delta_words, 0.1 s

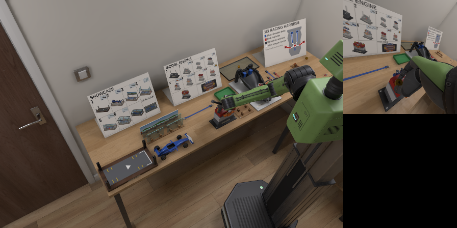R 300 1300 1114, -18 98 6, 36 1 93, 8, tips 15 31 124, 15 65 125, 6 43 64, -10 42 57. Base. Camera 1447, 0 77 64, 100 0 0

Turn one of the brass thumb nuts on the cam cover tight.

R right 1 up 1 away 1 cw 5 close 8t502504499i501491498m500501499r500501499 B500500500
